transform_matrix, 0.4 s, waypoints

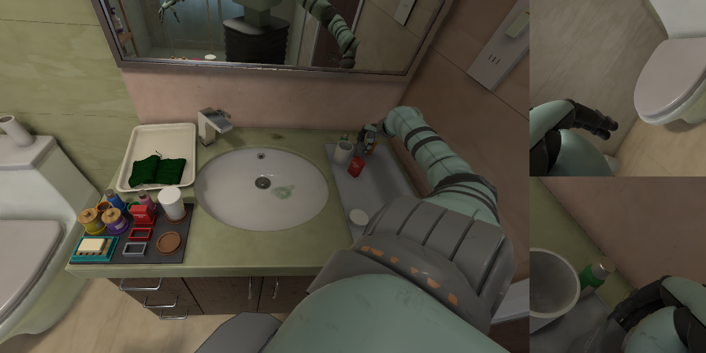R 255 -790 72, 0 0 -100, 75 -66 0, 36, tips 13 14 104, 18 62 105, 3 63 105. L 399 327 138, 0 0 -100, -87 -50 0, 81, tips 13 10 103, 18 -89 104, 3 -90 105. Base. Head -46 45. Camera 95 -60 601, 42 -51 -75, -72 -69 7
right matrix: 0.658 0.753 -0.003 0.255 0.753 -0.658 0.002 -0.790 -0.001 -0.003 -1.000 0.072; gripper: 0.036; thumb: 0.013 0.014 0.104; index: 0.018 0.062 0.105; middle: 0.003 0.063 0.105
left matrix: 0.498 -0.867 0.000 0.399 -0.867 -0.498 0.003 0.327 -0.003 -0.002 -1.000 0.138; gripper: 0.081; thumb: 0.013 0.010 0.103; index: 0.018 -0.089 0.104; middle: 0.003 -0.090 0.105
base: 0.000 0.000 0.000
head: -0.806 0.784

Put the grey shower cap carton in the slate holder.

right matrix: 0.658 0.753 -0.003 0.255 0.753 -0.658 0.002 -0.790 -0.001 -0.003 -1.000 0.092; gripper: 0.021; thumb: 0.013 0.019 0.103; index: 0.018 0.058 0.104; middle: 0.003 0.060 0.105
left matrix: 0.486 -0.874 0.002 0.399 -0.874 -0.486 0.003 0.327 -0.002 -0.003 -1.000 0.138
